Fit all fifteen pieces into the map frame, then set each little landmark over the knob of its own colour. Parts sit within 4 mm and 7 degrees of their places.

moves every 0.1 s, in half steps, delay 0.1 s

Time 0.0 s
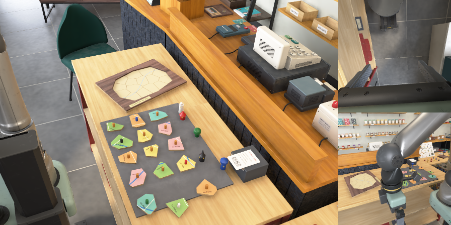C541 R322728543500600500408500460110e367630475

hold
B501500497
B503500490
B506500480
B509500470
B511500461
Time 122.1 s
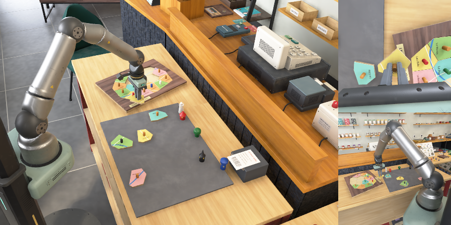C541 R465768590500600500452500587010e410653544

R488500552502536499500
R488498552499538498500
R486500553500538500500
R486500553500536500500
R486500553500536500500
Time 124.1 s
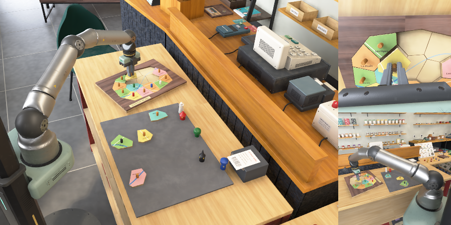C541 R452772645500600500573500569010e399688575

hold
R500498500500502500500
hold
hold
R499512498
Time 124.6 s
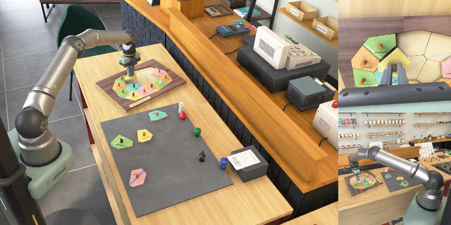C541 R452772645500600500573500568010e400688575

R499524498
R498526501
R500520500
R500516500
R500514500
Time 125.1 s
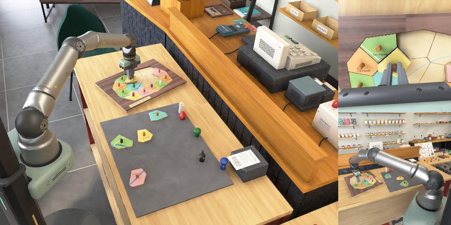C541 R451777645500600500573500568010e400690576

R497510499
R497508497
R497506499
R500504500
R500502500
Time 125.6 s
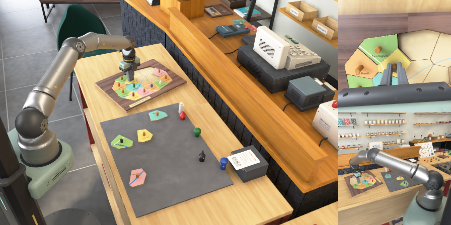C541 R451780644500600500573500568010e399691576

hold
hold
R500500500500500500520
hold
hold
hold
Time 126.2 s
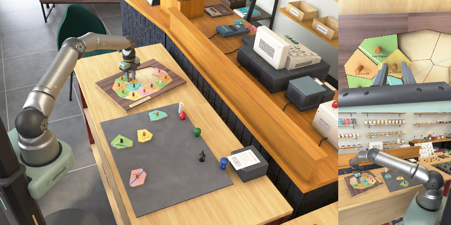C541 R451780644500600500573500568030e399691576

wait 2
R504480494500498500500
R509458484501494502500
R526454458504486505500e507450477
R543464433506478506500
R553474417507474508500
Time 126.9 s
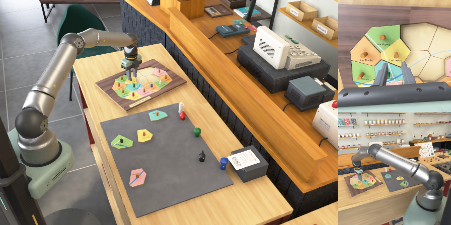C541 R455772638498600502568500574030e400685573

R553484413508472510500
R555494412508470510500
R555496412506470511500
R554496410504472513500
R554496410504472513500
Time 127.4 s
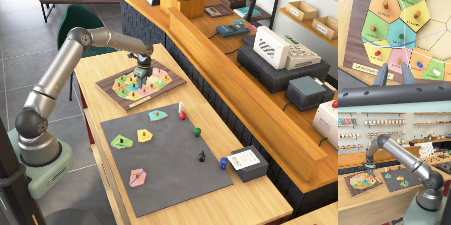C541 R470769614487599507545500589030e412672561

R554496410504472511500
R554496410504470511500
R554496408502470512500
R554498408502472512500
R551502413502472512500
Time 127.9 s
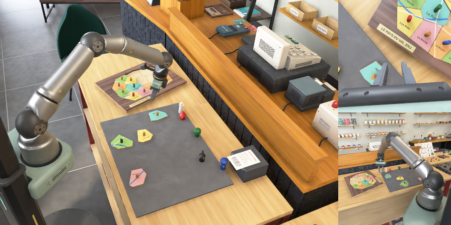C541 R485768588474597505518500598030e428670548

R551508418502474512500
R538516437499482509500
R522518463499488504500
R508514485
hold
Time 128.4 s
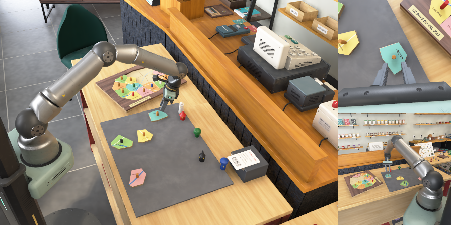C541 R495771572466594500500500600030e439676541

R500500500
hold
R498500501
R490510501
R479520501
R475530500
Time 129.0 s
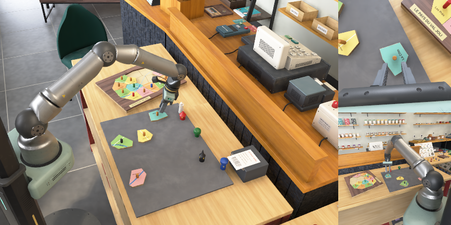C541 R494773571466594500500500600030e439676541

R475534502
R484528501
R492518501
R496510499
hold
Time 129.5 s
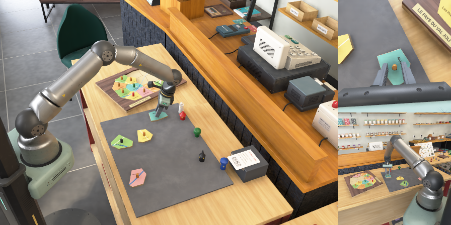C541 R489780572466594500500500600030e438676542

hold
R502500499500500500470
hold
hold
hold
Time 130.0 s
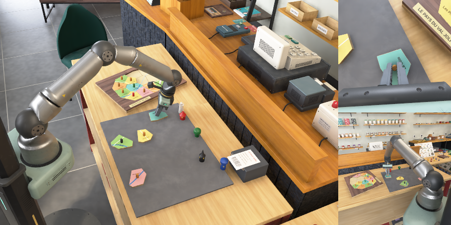C541 R489780572466594500500500600010e438676542

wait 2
R497478505500496500500
R495460510500488500500
R491456518500478500500
R487466525499468503500e483498518
R485474532498464501500
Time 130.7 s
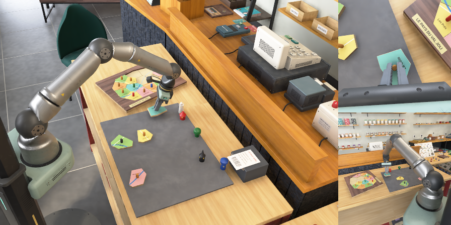C541 R488772574466594496488500599010e436674543

R485482532500464500500
R487488530500462500500
R487494530500462500500
R485498532500464500500
R487498532500464500500
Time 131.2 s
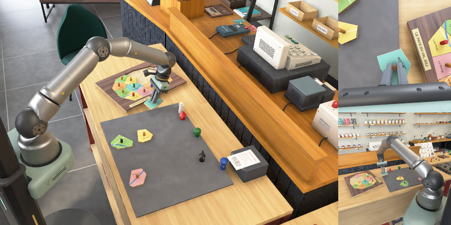C541 R484769583470594484453500588010e432675548

R487498532500464500500
R487498532500464500500
R487500532500462500500
R487500532500462500500
R487500532500464500500
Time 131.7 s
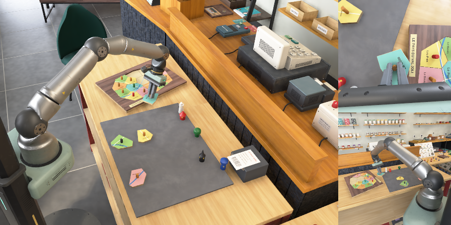C541 R480768592477594474425500566010e429678553

R488500534500464500500
R488500534500462500500
R487500532500464500500
R488498534500464500500
R490498533500462500500
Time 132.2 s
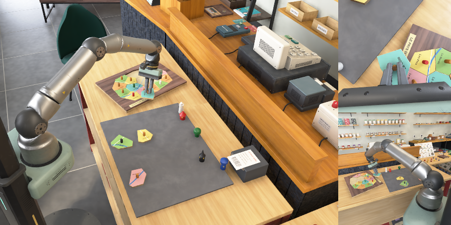C541 R477768601488594468407500536010e425681558

R488498534500464500500
R488500534500464500500
R488500534500462500500
R488500534502462499500
R490498533502464499500
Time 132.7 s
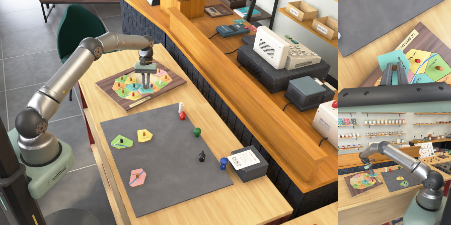C541 R474768611500594466400500500010e421684563

R489498535500464500500
R489500535500464500500
R489500535500464500500
R489500535500464500500
R489500535499462498500
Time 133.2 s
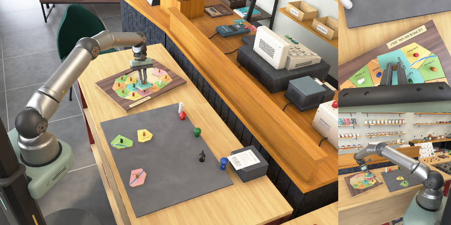C541 R471768620511594468406500466010e417686566

R489500535502462499500
R487498536502464499500
R489498535500464500500
R487500536500462500500
R489500537500462500500
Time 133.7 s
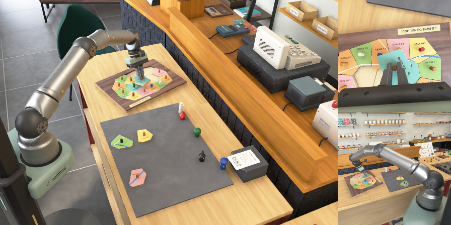C541 R467768630522594474424500435010e413687569

R489498535500464500500
R487500536502464499500
R487498536502462499500
R487498538500464500500
R487498538500464500500
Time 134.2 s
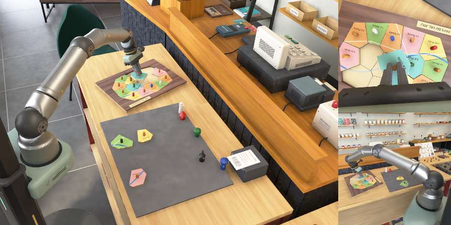C541 R464767640530594484452500412010e410687570

R485500539500462500500
R487498536500462500500
R487502536500464500500
R487502536500464500500
R485502539502464499500
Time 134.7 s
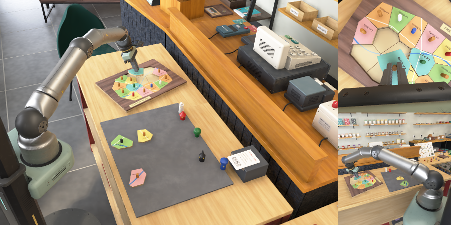C541 R460767651534594495486500401010e409689572

R485504539502464499500
R485506537500464500500
R486510534500466500500
R490516527500474500500
R493518517501484502500
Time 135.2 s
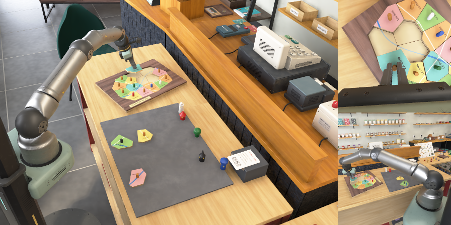C541 R456769661534594506519500402010e408692573

R496512508501492502500
hold
hold
hold
R502512499
R502522499
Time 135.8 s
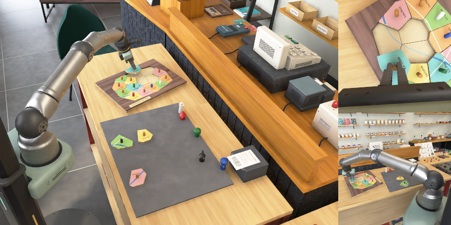C541 R455771662532594508525500403010e408694574

R500524500
R500520500
R501516502
R500514500
R496510499
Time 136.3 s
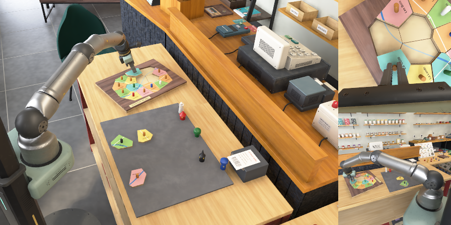C541 R456777662532594508524500403010e409697575

R494508500
R496506501
R498506501
hold
hold
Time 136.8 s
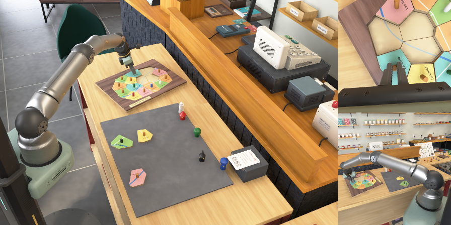C541 R455779662533594508524500403010e408698575

R500502500500498500520
hold
hold
hold
hold
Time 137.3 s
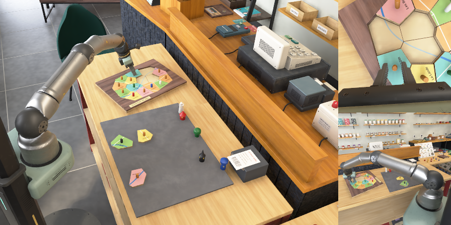C541 R455779662533594509525500403030e408698575

hold
R501476496500502500500
R501454485
R505450452501506496500
R508460417502510493500
R510472398502512493500
